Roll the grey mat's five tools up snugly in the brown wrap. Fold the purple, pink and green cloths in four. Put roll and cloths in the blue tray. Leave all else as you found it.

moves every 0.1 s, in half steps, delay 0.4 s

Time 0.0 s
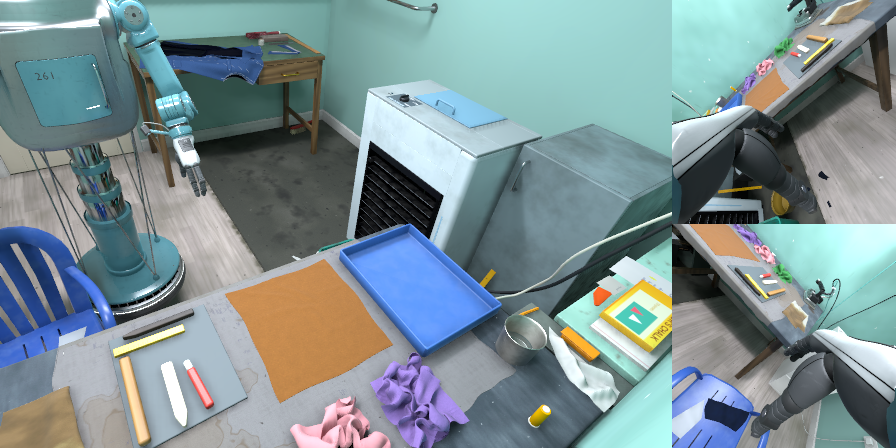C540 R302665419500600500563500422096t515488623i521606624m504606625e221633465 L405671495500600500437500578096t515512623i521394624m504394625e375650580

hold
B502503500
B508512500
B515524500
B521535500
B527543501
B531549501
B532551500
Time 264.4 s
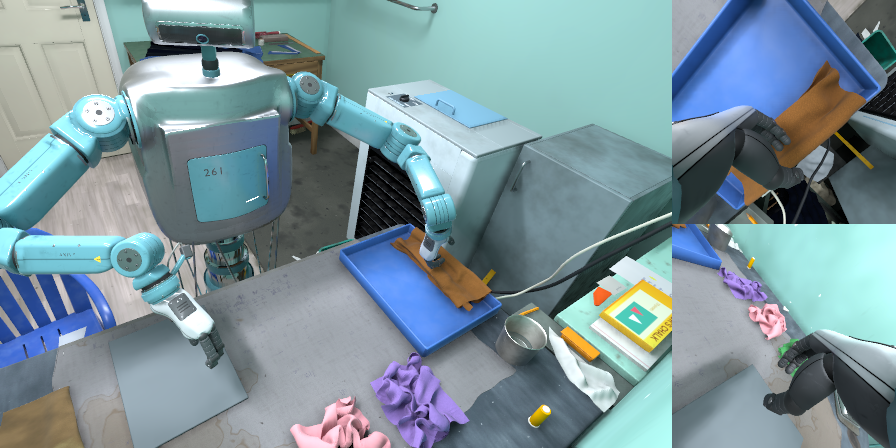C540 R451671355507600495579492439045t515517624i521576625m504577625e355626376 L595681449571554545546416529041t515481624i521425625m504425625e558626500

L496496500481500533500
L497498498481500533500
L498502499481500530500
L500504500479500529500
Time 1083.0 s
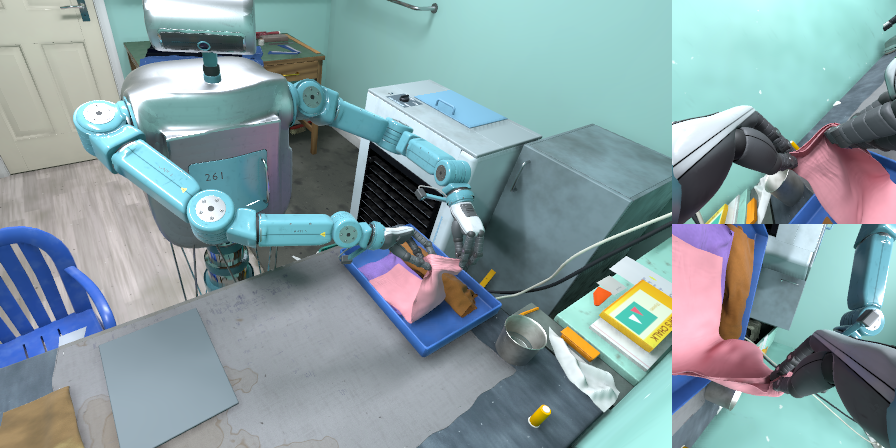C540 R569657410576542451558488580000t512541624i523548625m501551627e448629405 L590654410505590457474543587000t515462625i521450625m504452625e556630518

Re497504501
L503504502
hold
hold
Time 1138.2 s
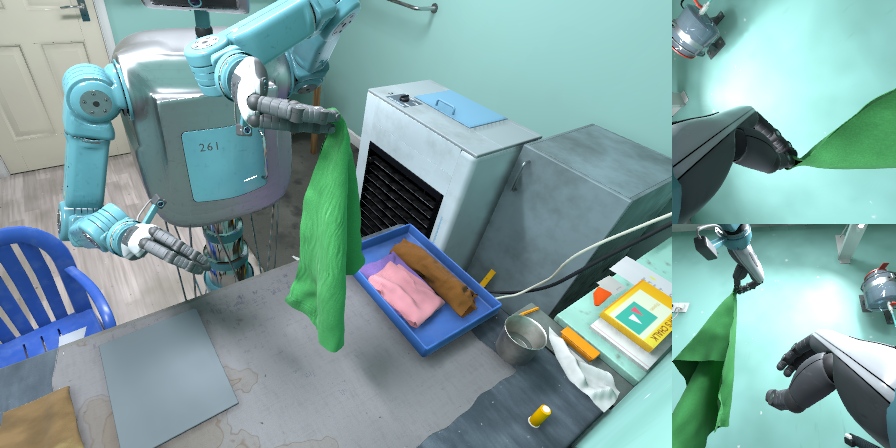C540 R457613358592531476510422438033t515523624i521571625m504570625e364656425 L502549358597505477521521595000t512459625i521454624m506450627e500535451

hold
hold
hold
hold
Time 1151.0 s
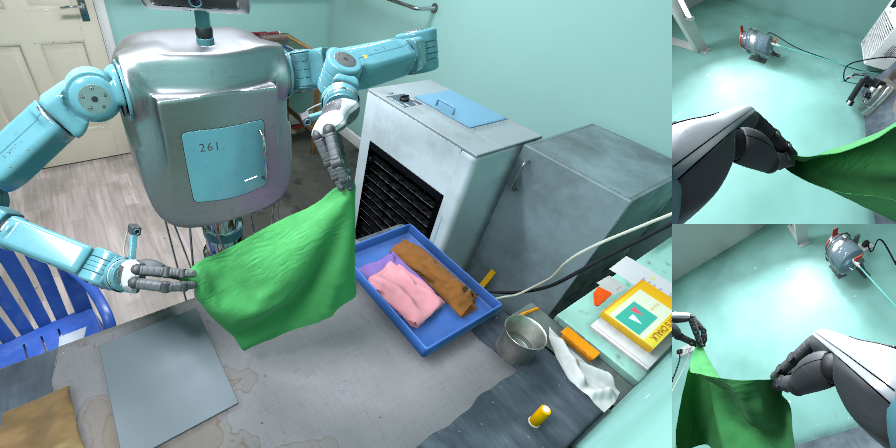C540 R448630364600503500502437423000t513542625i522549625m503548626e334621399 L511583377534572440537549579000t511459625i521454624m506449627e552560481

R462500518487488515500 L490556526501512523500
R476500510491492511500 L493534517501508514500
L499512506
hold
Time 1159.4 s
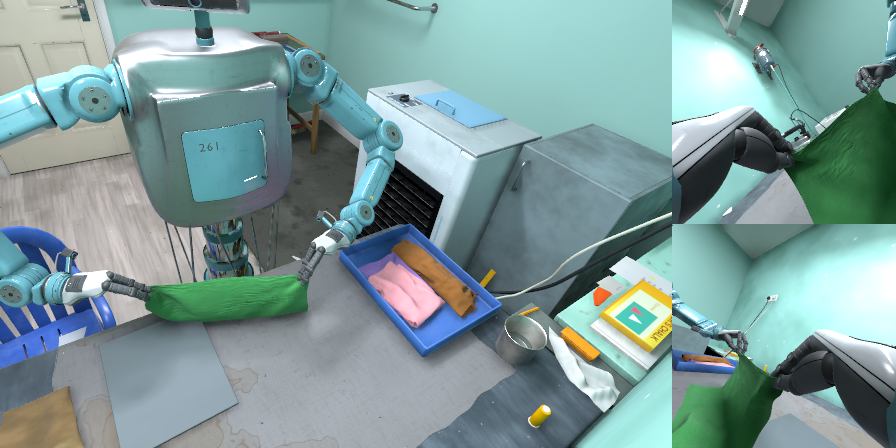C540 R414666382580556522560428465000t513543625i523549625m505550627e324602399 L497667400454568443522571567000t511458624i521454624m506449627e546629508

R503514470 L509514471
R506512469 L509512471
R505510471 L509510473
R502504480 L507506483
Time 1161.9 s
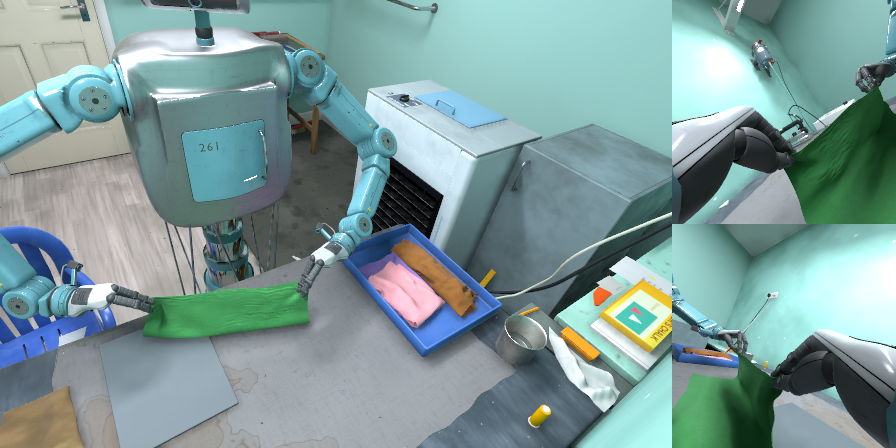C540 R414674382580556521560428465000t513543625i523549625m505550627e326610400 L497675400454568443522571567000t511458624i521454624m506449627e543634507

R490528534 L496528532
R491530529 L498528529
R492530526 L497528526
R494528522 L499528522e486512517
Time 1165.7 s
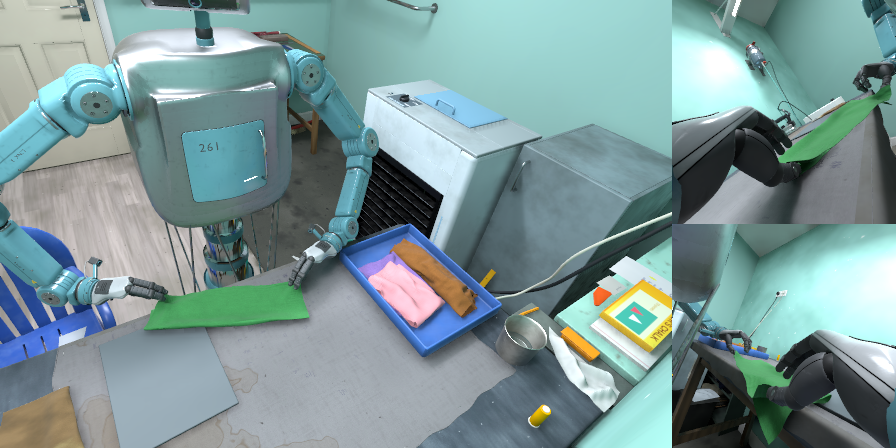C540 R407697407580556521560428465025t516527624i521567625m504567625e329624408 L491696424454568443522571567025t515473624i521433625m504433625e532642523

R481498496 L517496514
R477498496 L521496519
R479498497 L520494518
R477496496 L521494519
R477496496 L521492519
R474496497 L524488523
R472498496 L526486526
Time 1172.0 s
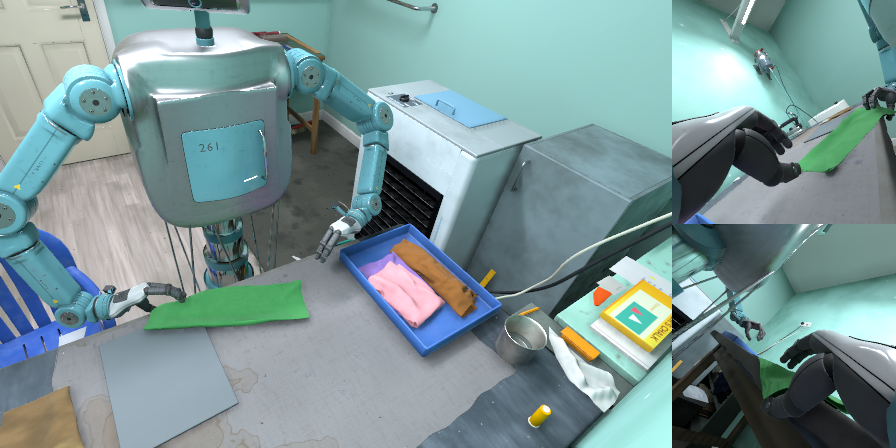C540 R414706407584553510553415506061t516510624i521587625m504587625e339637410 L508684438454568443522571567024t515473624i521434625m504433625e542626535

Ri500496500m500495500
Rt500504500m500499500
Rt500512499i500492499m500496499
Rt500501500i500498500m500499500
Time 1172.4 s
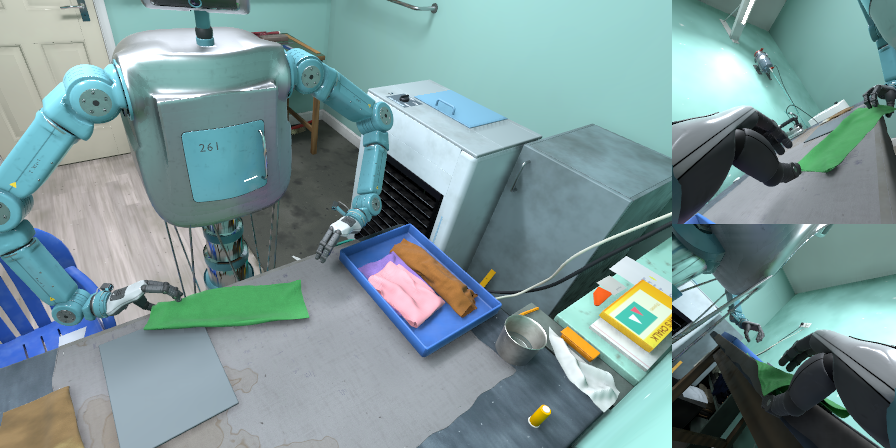C540 R413704407584553510553415506051t516514624i521580625m504581625e338635410 L508684438454568443522571567024t515473624i521434625m504433625e542626535

Ri500502500m500499500
hold
Ri500502500
hold
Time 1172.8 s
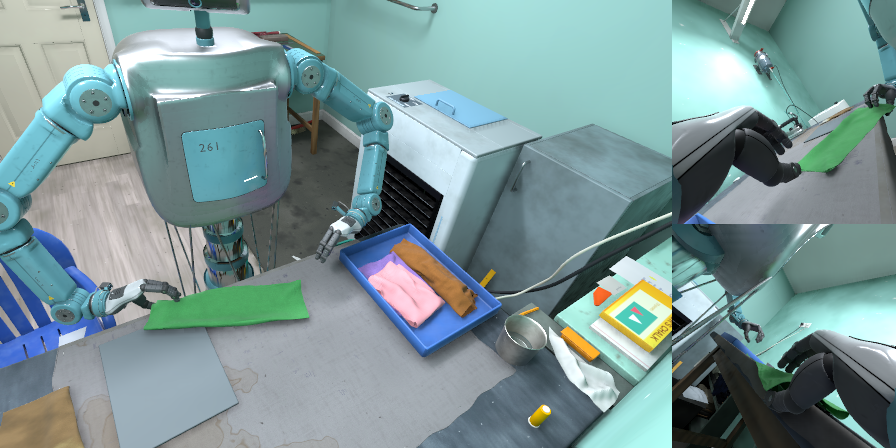C540 R412704407584553510553415506037t516522624i521573625m504577625e337634410 L508684438454568443522571567024t515473624i521434625m504433625e542626535

R497500501t500503500i500496500m500496500
R495496502t500505500i500497500m500499500
R494494503t500501500i500499500
R493492505t500504500i500495500m500495500
R491492504m500491500
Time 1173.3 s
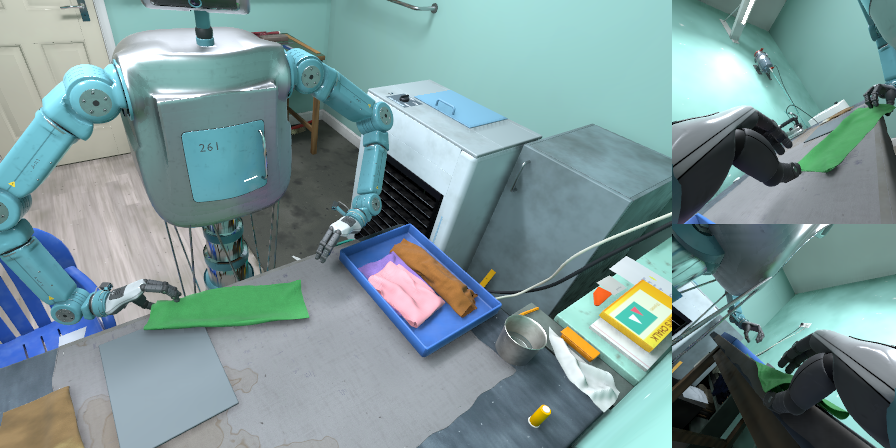C540 R412704407584553510553415506043t515518624i521576625m504576625e337635410 L508684438454568443522571567024t515473624i521434625m504433625e542626535

R490492506t500504500i500495500m500495500
R492492507t499507500i500495500m500495500
R492492507t499504500i500495500m500495500
R491496504t500504500i500495500
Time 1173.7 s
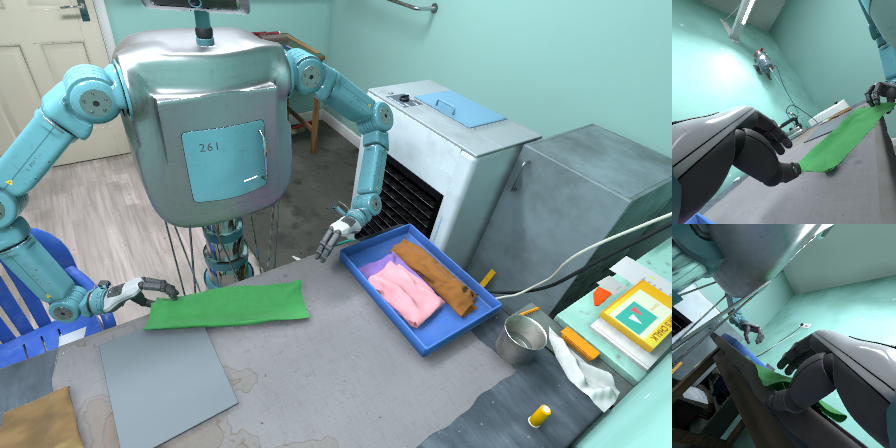C540 R411703408584553510553415506037t516521624i521573625m504574625e336633410 L508684438454568443522571567024t515473624i521434625m504433625e542626535

R492502502t500504500i500495500m500495500
R495506502t500504500i500495500m500495500
Rt500504500i500495500m500495500
Rt500504500i500495500m500495500
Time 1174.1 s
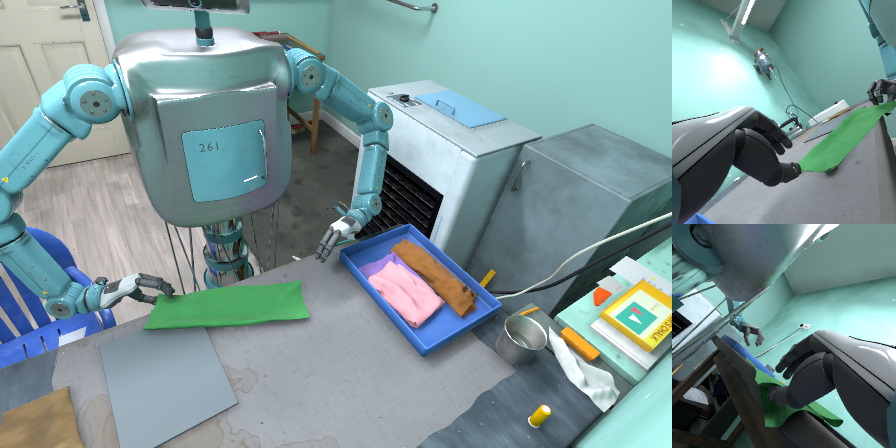C540 R409701409584553510553415506022t515528624i521565625m504565625e334631410 L508684438454568443522571567024t515473624i521434625m504433625e542626535

Rt500505500i500495500m500495500
Rt500505500i500494500m500495500
Rt500505500i500494500m500495500
Rt500505500i500494500m500495500
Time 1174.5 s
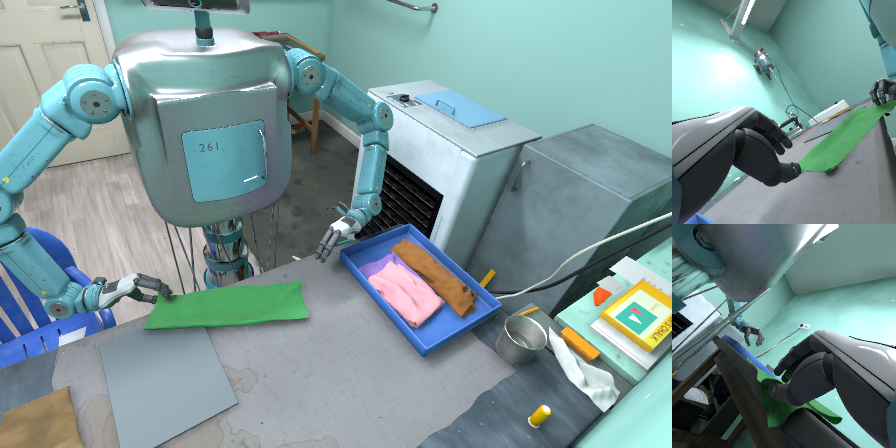C540 R408701410584553510553415506011t515532624i521559626m504559625e334632410 L508684438454568443522571567024t515473624i521434625m504433625e542626535

Rt500505500i500494499m500495500
Rt500506500i500494498m500494500
Rt500507499i500496499m500498499
Rt501515495i498490496m501495497
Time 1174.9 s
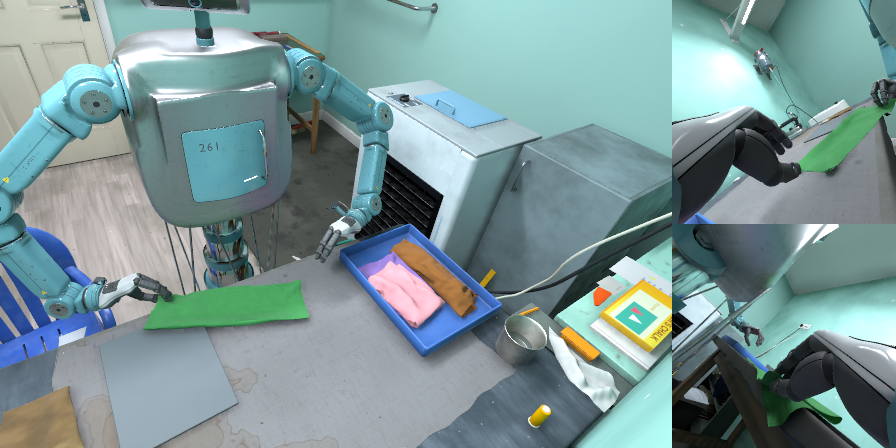C540 R408701410584553510553415506000t515538625i521553626m504553626e334632410 L508684438454568443522571567024t515473624i521434625m504433625e542626535

Rt502524490i497484493m501491495
Rt503528487i497481491m501489494
Rt502528488i497484492
Ri495486493
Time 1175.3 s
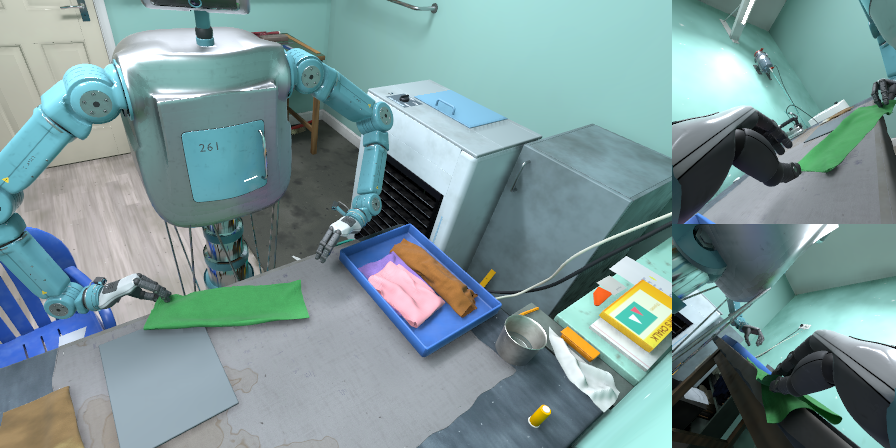C540 R408701410584553510553415506000t515538626i522551626m504551627e334632410 L508684438454568443522571567024t515473624i521434625m504433625e542626535

Ri496484492
hold
hold
R497500496
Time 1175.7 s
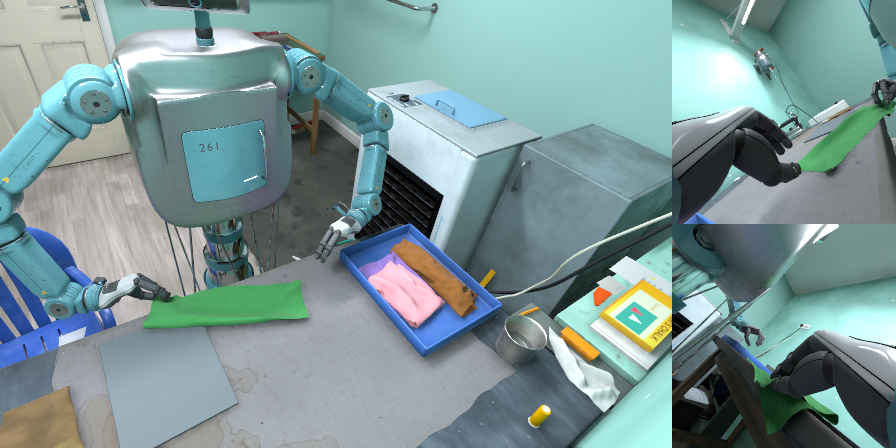C540 R408701410584553510553415506000t516540625i522548625m504548625e334632410 L508684438454568443522571567024t515473624i521434625m504433625e542626535

R492500493
R491502492
R492502493t502526489
R496500495t501520491i497488494m501496497
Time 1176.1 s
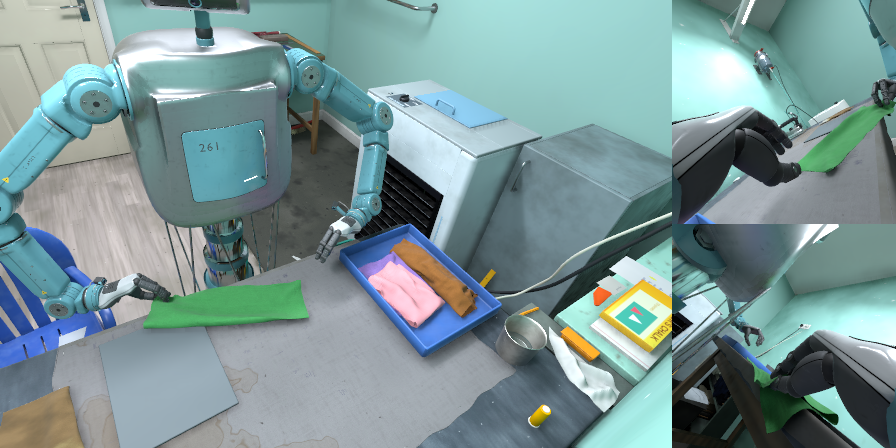C540 R408701410584553510553415506000t516541625i523549625m504548625e334632410 L508684438454568443522571567024t515473624i521434625m504433625e542626535

R499500497t500503497i499501499m501508500
Rt499488500i499516501m500518501
Rt499483500i500519501m500515500
Rt501482501i499519500m500514500
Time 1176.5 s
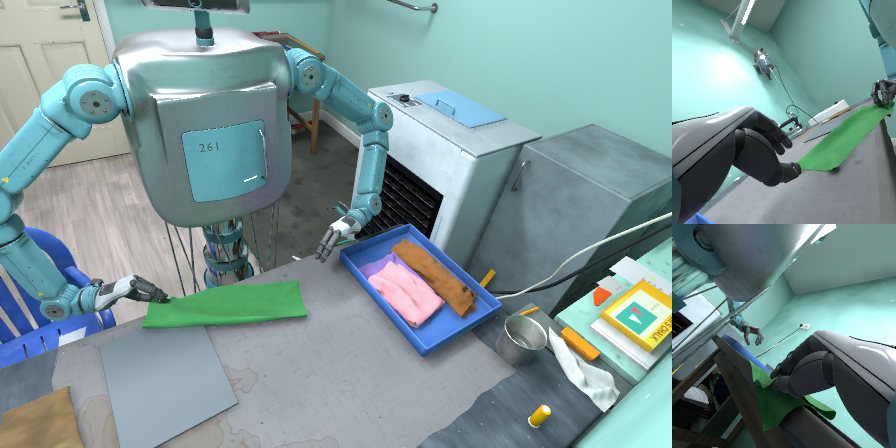C540 R407702408584553510553415506000t516541625i523549625m504548625e334632410 L508684438454568443522571567024t515473624i521434625m504433625e542626535

Rt500492500i498509500m500507500
hold
Ri499499500
Ri500499500
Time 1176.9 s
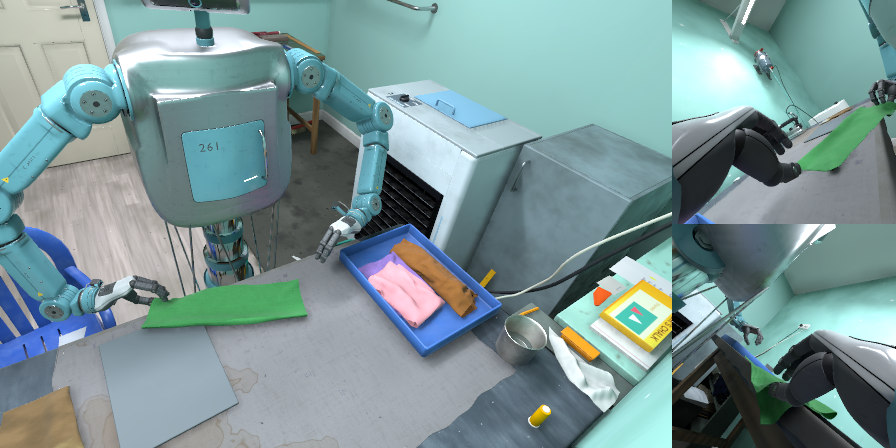C540 R407702408584553510553415506020t515529625i523564626m504564625e334632410 L508684438454568443522571567024t515473624i521434625m504433625e542626535

hold
R498500499t500494500i500506500m500506500
R495502497t500489500i500512500m500511500
R493504496t500484500i500516500m500516500
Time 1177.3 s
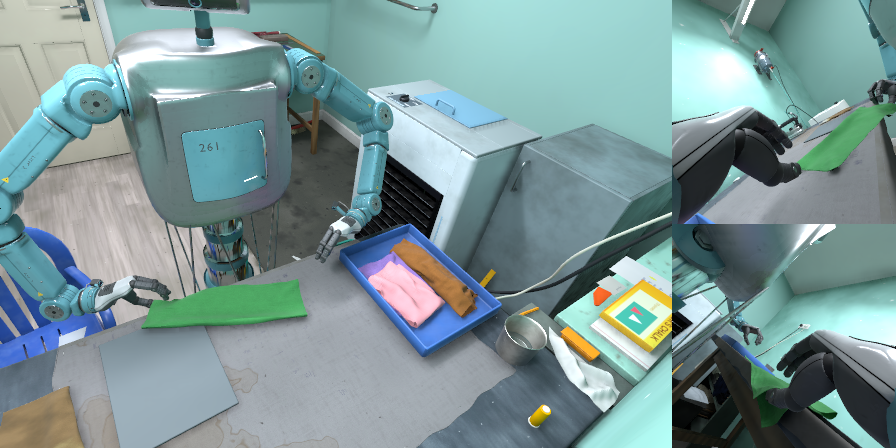C540 R407702408584553510553415506031t515524624i521570626m504570625e334632410 L508684438454568443522571567024t515473624i521434625m504433625e542626535

R493504496t500483500i500516500m500517500
R491504495
R490506494
R491506492
R492506491
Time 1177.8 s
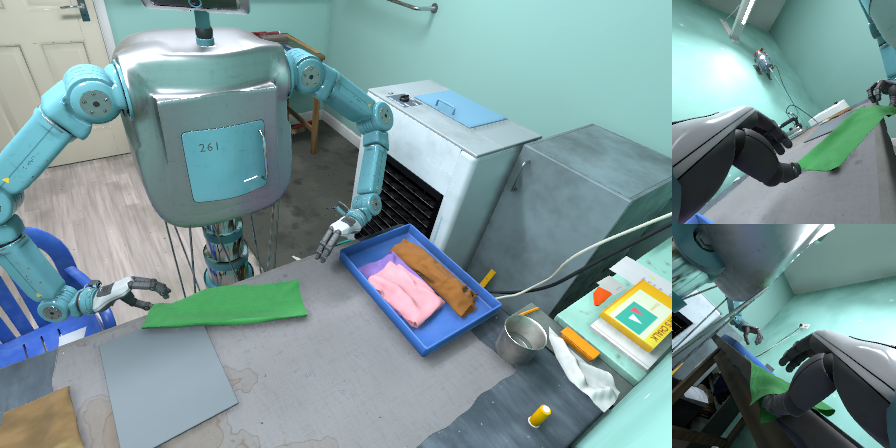C540 R405702407584553510553415506057t515511625i521583626m504583626e334632410 L508684438454568443522571567024t515473624i521434625m504433625e542626535

R492506491
R492508491
R490508490
R490506490
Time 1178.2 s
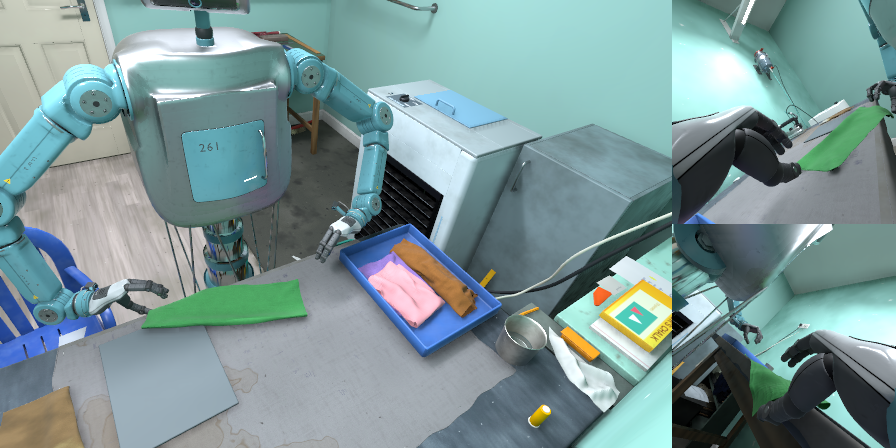C540 R404703406584553510553415506074t515502625i521591626m504592625e335633410 L508684438454568443522571567024t515473624i521434625m504433625e542626535

R492506489
R495506488
R496504491
hold
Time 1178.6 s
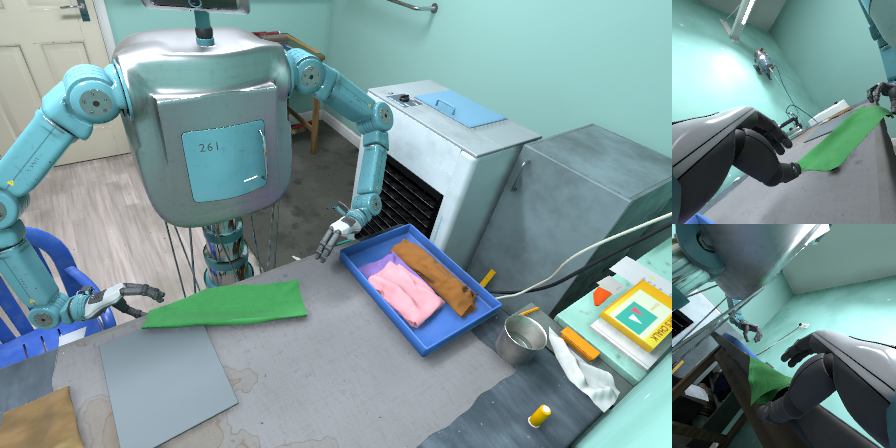C540 R401705404584553510552415506075t515502624i521591626m504592625e336634410 L508684438454568443522571567024t515473624i521434625m504433625e542626535

hold
hold
R508500498
R516502495
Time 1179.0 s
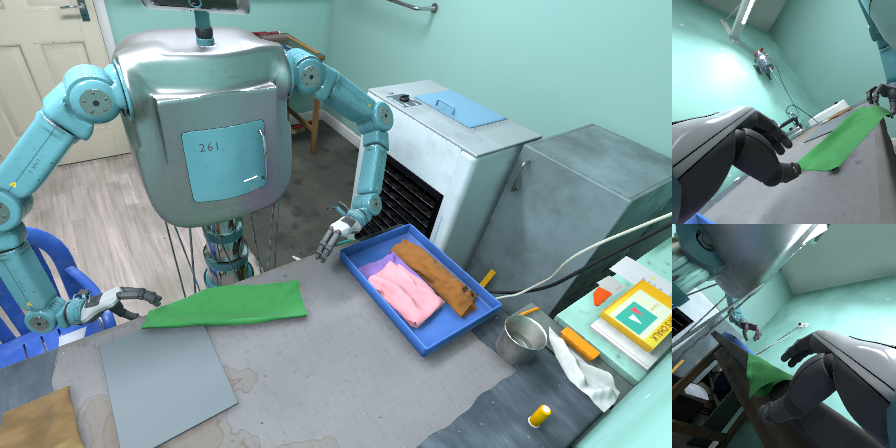C540 R400706402584553510553415506075t515502624i521591626m504592625e338635410 L508684438454568443522571567024t515473624i521434625m504433625e542626535

R522502494
R525504493
R525502496
R526502499
R524500502
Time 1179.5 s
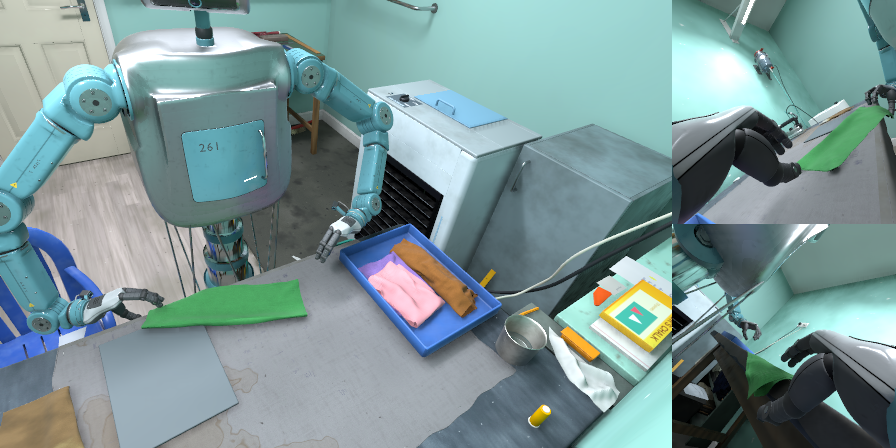C540 R402706401584553510553415506075t515502624i521591626m504592625e338635410 L508684438454568443522571567024t515473624i521434625m504433625e542626535

R522500506
R519500506
R517498507
R515496506
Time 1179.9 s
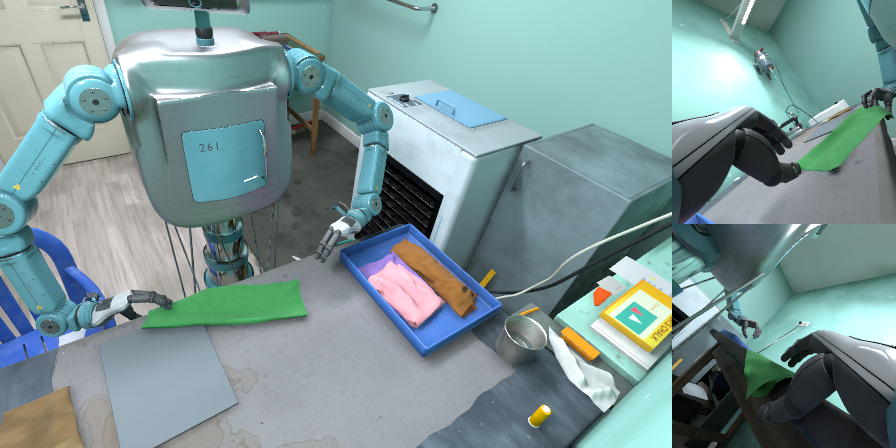C540 R408706401584553510553415506075t515502624i521591626m504592625e340637409 L508684438454568443522571567024t515473624i521434625m504433625e542626535

R512496507
R508496507
R503496506
R501496507
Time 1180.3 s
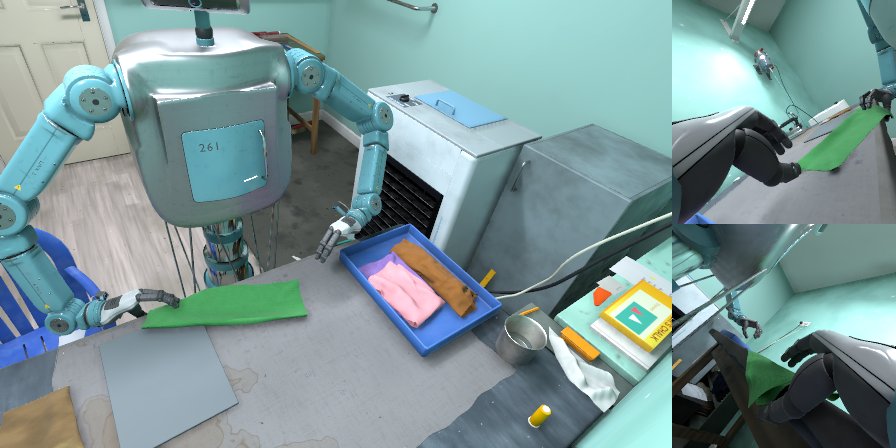C540 R412706402584553510553415506075t515502624i521591626m504592625e340637409 L508684438454568443522571567024t515473624i521434625m504433625e542626535

R498496508t500502500i500499500m500497500
R492498507t500505500i500497500m500495500
R490500506t500507500i500494500
R491498504t500504500i500492500m500495500
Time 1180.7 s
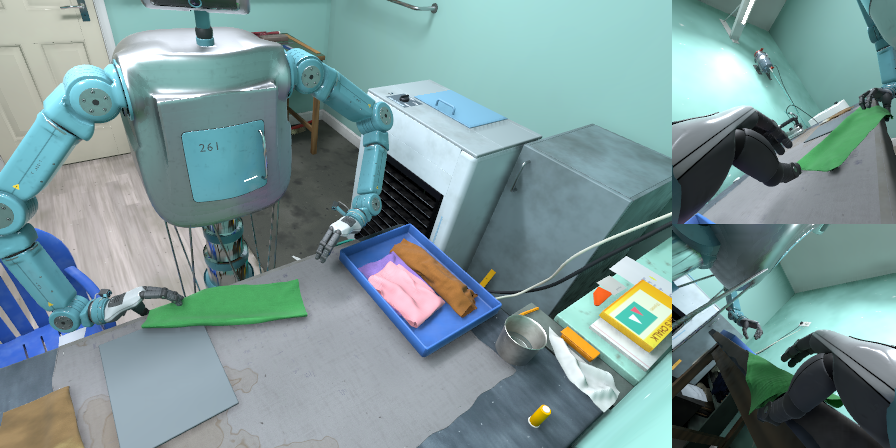C540 R413705403584553510553415506075t515502624i521591626m504592625e340636409 L508684438454568443522571567024t515473624i521434625m504433625e542626535

R494496503t500506500i500495500m500495500
R496494503t500504500i500497500m500495500
R497494501t500504500i500496500m500495500
Rt500504500m500495500
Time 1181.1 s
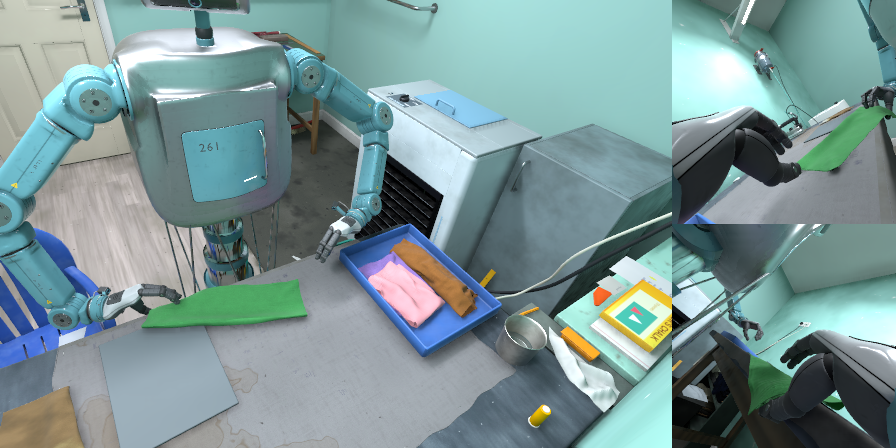C540 R412705405584553510553415506065t515507624i521587626m504587625e338636410 L508684438454568443522571567024t515473624i521434625m504433625e542626535

R500498500t500504500i500496500
Rt500502500m500499500
Rt501510499i500493499m500496499
Rt500501500i500497500m500499500
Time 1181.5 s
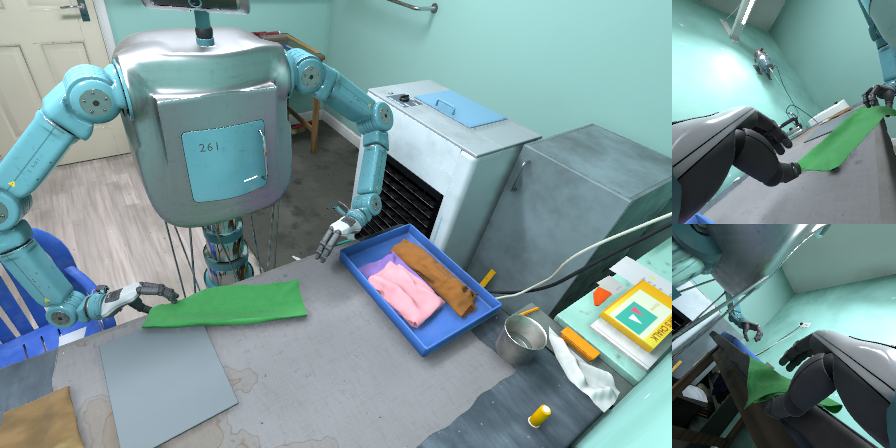C540 R411704405584553510553415506056t515511624i521582626m504582625e337635410 L508684438454568443522571567024t515473624i521434625m504433625e542626535

Rt500508499i500494499m500496499
R497498501t500499500i501500500m500500501
R497494501t500504500i500496500m500495500
R497492501i500498500
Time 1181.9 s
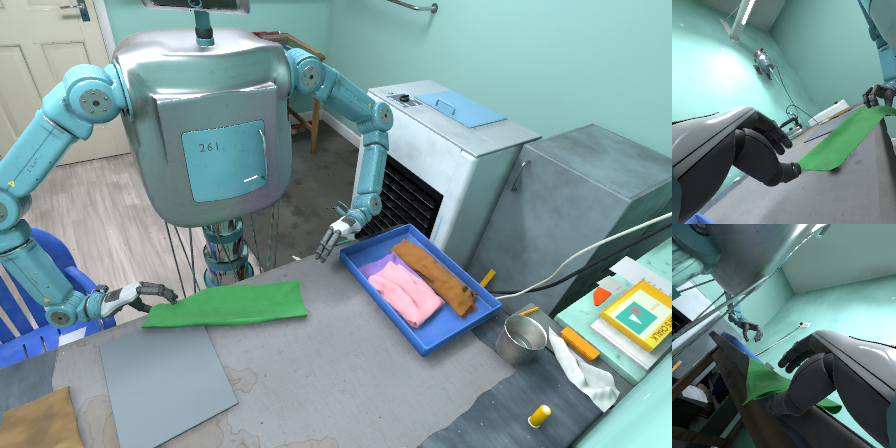C540 R411704405584553510553415506046t515516624i521577626m504578625e337634410 L508684438454568443522571567024t515473624i521434625m504433625e542626535

R496494503t500504500i500495500m500495500
R495494504t500503500i500496500m500495500
R496492507t500503500i500496500m500495500
R495492509t500503500i500495500m500495500
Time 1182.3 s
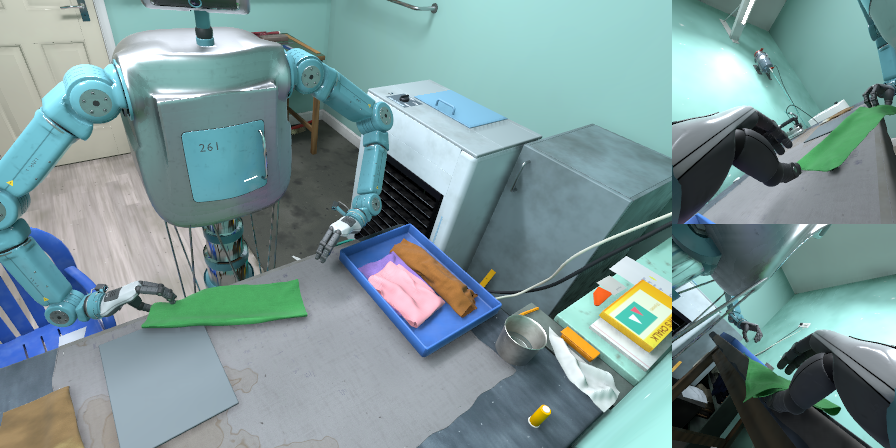C540 R411703405584553510553415506039t515520624i521573625m504575625e337634410 L508684438454568443522571567024t515473624i521434625m504433625e542626535

R495494509t500503500m500495500
Rt500504500i500498500m500497500
hold
Rt500505499i500496499m500498499
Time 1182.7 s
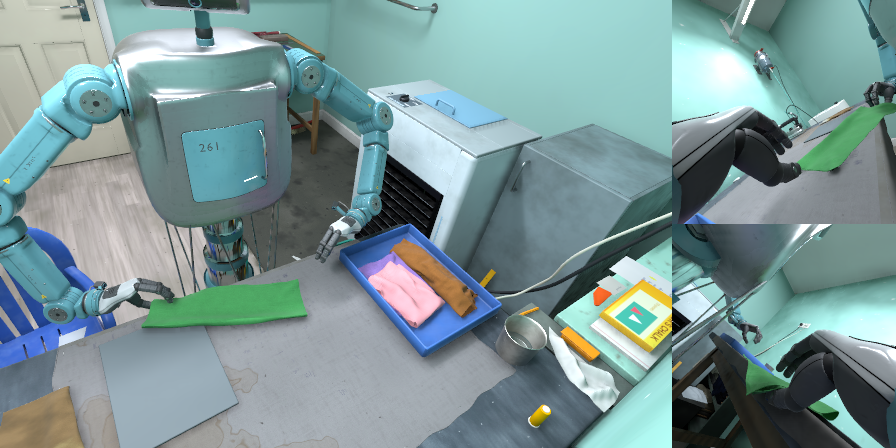C540 R410701406584553510553415506029t516524624i521567625m504569625e335632410 L508684438454568443522571567024t515473624i521434625m504433625e542626535

Rt499499500i501500500m500499500
Rt500502500i500499500m500499500
Rt500508498i500496499m500498499
Rt500501500i500501500m500501500
hold
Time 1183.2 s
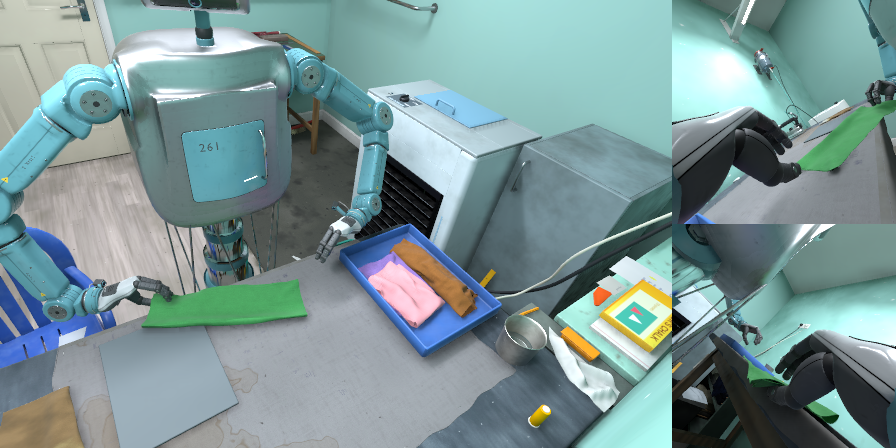C540 R409701407584553510553415506019t516529624i521563625m504564625e334632410 L508684438454568443522571567024t515473624i521434625m504433625e542626535

hold
Rt500498501
Rt500500501m500499500
R499500502t500501500
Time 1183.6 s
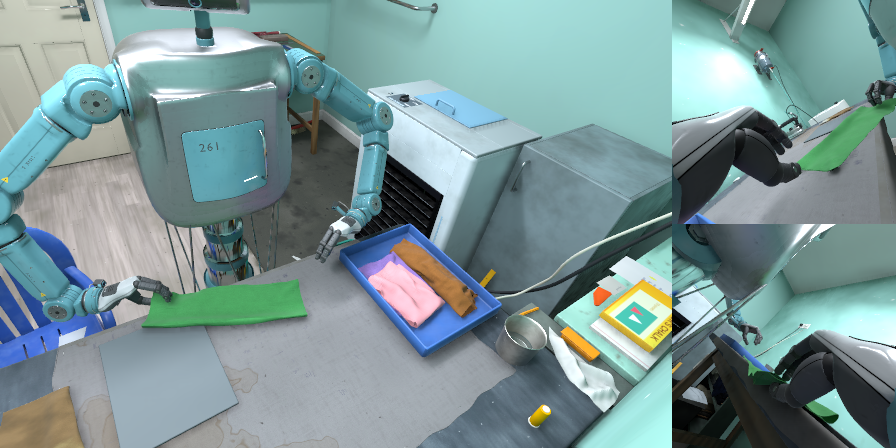C540 R409701407584553510553415506013t516534623i521560624m504562624e334632410 L508684438454568443522571567024t515473624i521434625m504433625e542626535

R495500504t501508498i499495499m500497499
R493502505t500504500i500497500m500497500
R493504505t500503500i500497500m500496500
R496504503t499501501i500498501m500496501
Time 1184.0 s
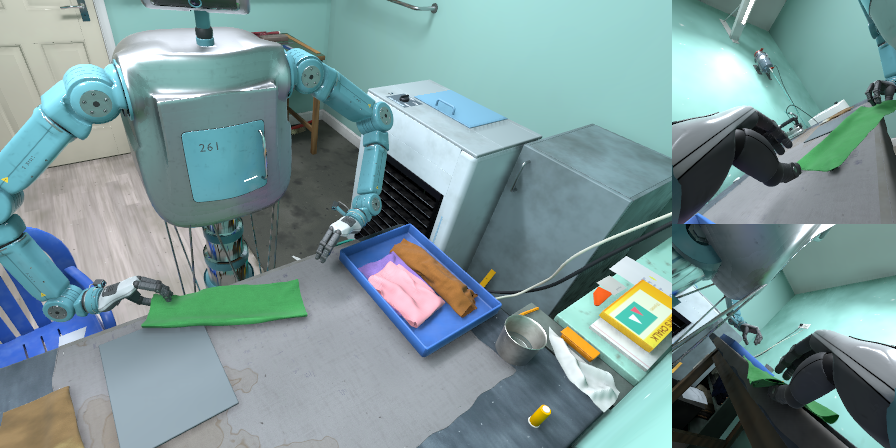C540 R409701407584553510553415506019t515530624i521564625m504564625e334632410 L508684438454568443522571567024t515473624i521434625m504433625e542626535

Rt500503500i500497500m500496500
Rt500504500i500496500m500495500
Rt500504500i500495500m500495500
Rt500504500m500495500
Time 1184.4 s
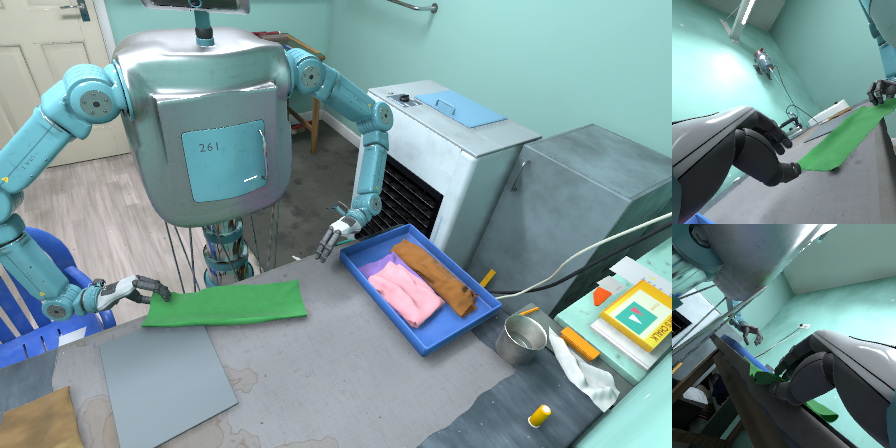C540 R408701408584553510552415506010t515535624i521560625m504560625e334632410 L508684438454568443522571567024t515473624i521434625m504433625e542626535

Rt500504500i500495500m500495500
Rt500505500i500494500m500494500
Rt500507499i500494499m500493499
Rt500503499i500493498m500497498
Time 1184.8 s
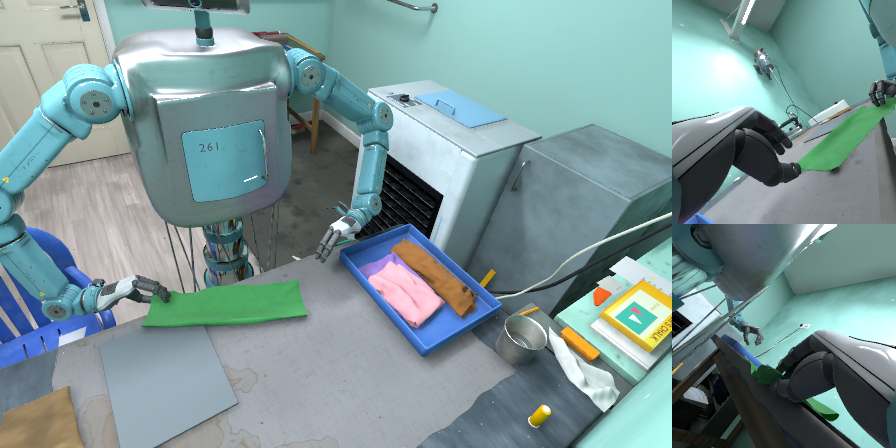C540 R408701408584553510553415506002t515538624i521556625m504555625e334632410 L508684438454568443522571567024t515473624i521434625m504433625e542626535

Rt501515495i499491497m501493496
Rt502524491i498486494m501491495
Rt503530487i498483492m501488494
Ri498483492
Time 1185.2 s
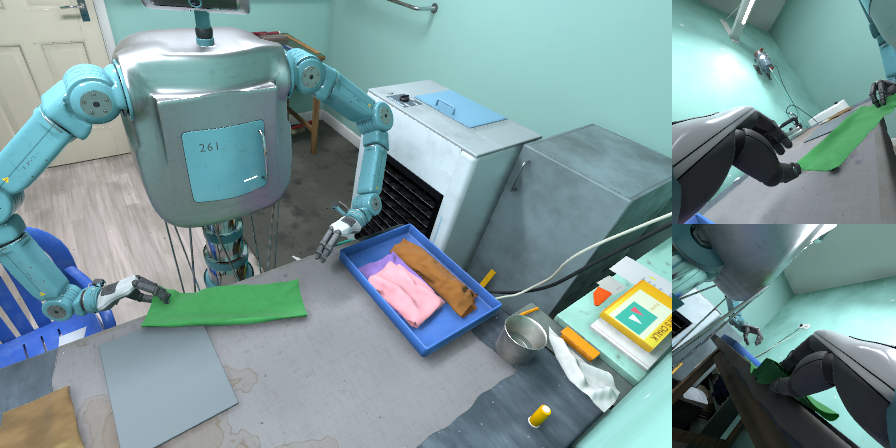C540 R408701408584553510552415506001t515537626i521553626m504552627e334632410 L508684438454568443522571567024t515473624i521434625m504433625e542626535

hold
Rt504530488
hold
hold
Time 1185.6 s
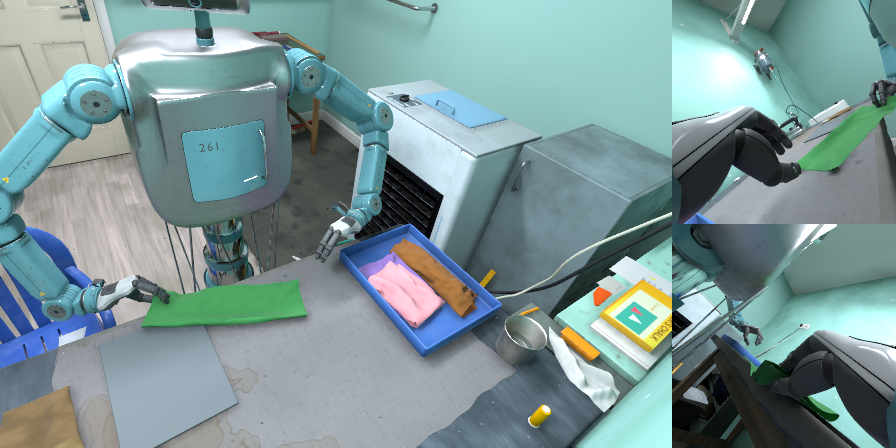C540 R408701408584553510552415506000t514537626i520551626m503552627e334632410 L508684438454568443522571567024t515473624i521434625m504433625e542626535

R501492498499498502500
R503484499
R505480498499498502500
R505480498501498503500
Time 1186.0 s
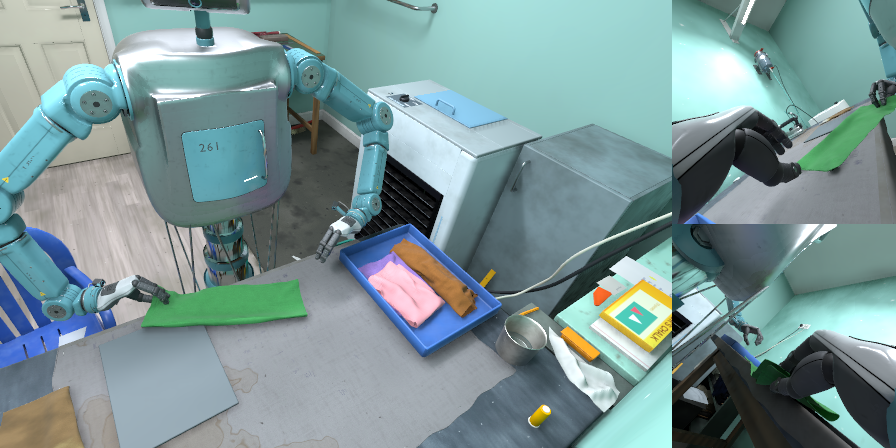C540 R408701408584553510552415506000t514537626i521551626m502552627e334632410 L508684438454568443522571567024t515473624i521434625m504433625e542626535

R509476496501498503500
R513470493498498503500
R518464492496496507500
R521458491497496510500
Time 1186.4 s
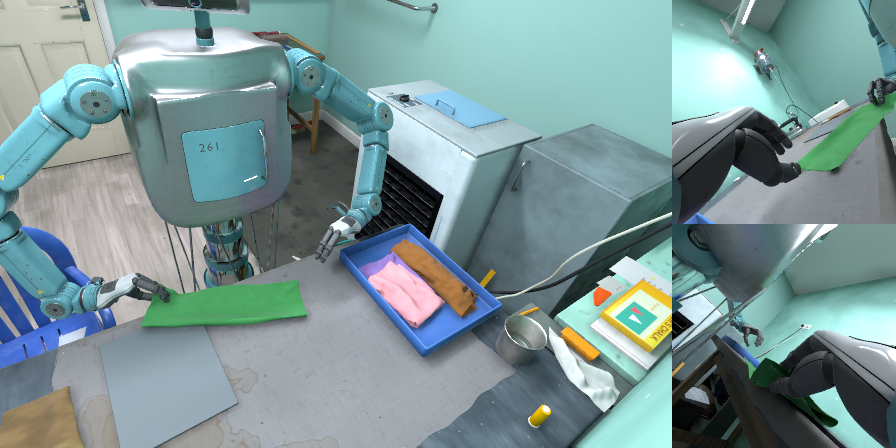C540 R408699408584554511553416507000t514537626i521551626m502552627e332629409 L508684438454568443522571567024t515473624i521434625m504433625e542626535

R524456490496496511500
R526456490496496511500
R526458490496494511500
R526458490494494510500
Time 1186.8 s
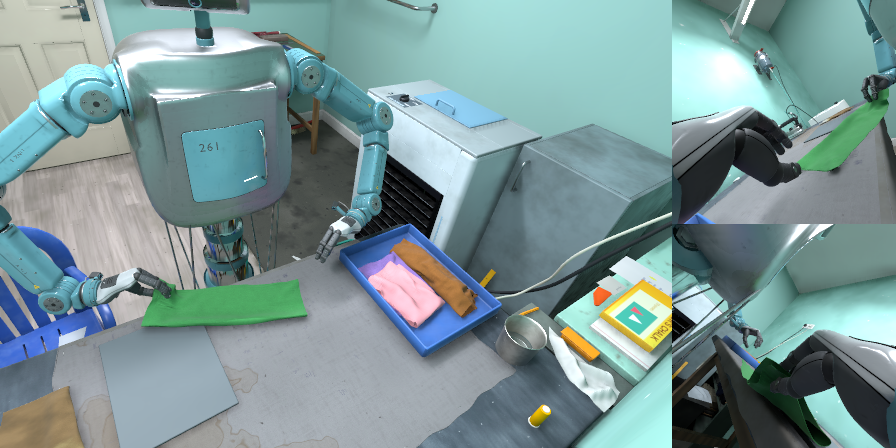C540 R411693407581557512556418509000t514537626i521551626m502552627e329623407 L508684438454568443522571567024t515473624i521434625m504433625e542626535

R529454489493492512500
R533448491492492514500
R533446491492490514500
R533446491492490514500
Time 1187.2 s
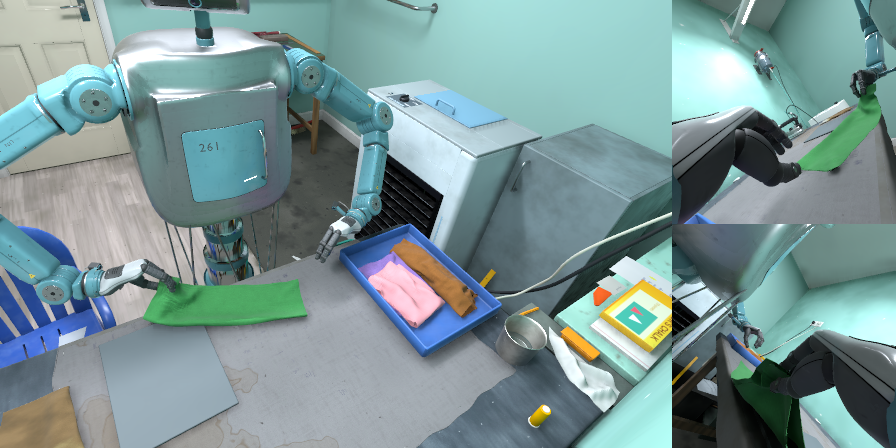C540 R416684405576564512563423514000t514537626i521551626m502552627e327614403 L508684438454568443522571567024t515473624i521434625m504433625e542626535

R535446490490488513500
R536444493490488513500
R534446492490486513500
R534446492490486513500
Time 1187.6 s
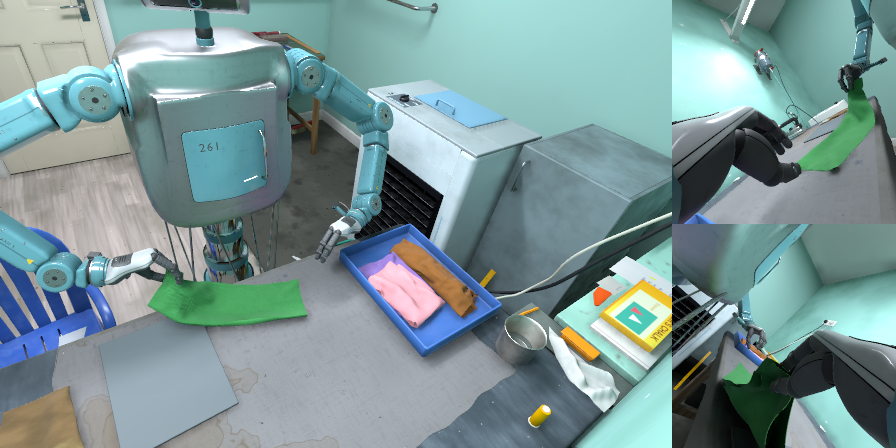C540 R423674403568572513569431522000t514537626i521551626m502552627e326606399 L508684438454568443522571567024t515473624i521434625m504433625e542626535

R536446493490484513500
R537446496490484513500
R537446496489482512500
R537448496488482514500
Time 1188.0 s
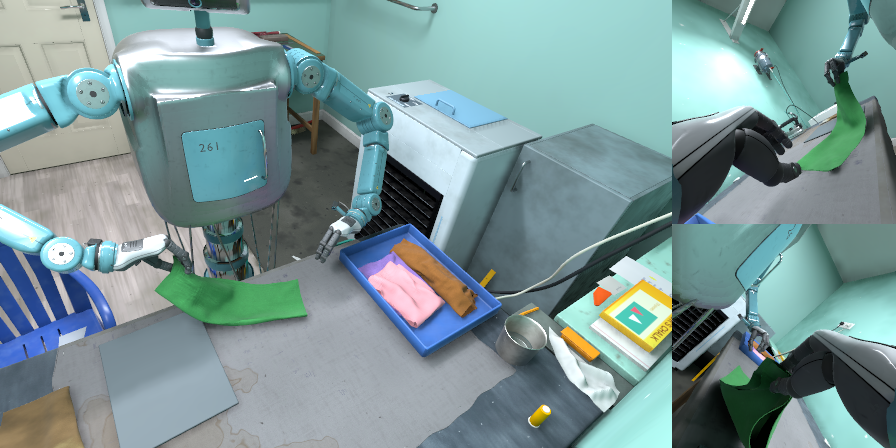C540 R430663401559580513573440533000t514537626i521551626m502552627e326600396 L508684438454568443522571567024t515473624i521434625m504433625e542626535

R534452496488480514500
R533456498487480511500
R531460499487480511500e547492462
R530462501487480511500
